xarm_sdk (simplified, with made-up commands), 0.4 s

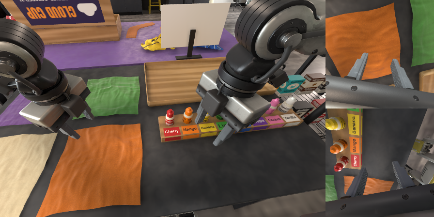R 280 -140 160, -2 12 -99, -93 -36 -2, 55. L 355 168 130, 11 0 -99, 89 -44 9, 50. Base. Head -8 48. Camera 118 -11 426, 66 -9 -74, -14 -99 0
right.set_servo_cartesian([279.6, -139.9, 159.7, -178.8, 6.6, -69.0])
right.set_gripper_position(425)
left.set_servo_cartesian([355.4, 167.7, 130.4, 174.6, -2.8, 64.1])
left.set_gripper_position(386)
base.move(0.0, 0.0, 0.0)
head.move(-7.9, 48.0)

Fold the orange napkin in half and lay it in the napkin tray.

right.set_servo_cartesian([283.8, -82.5, 157.7, -179.4, 9.0, -83.3])
left.set_servo_cartesian([338.4, 202.5, 122.7, 175.8, 4.2, 73.4])
left.set_gripper_position(401)
head.move(-8.1, 47.9)
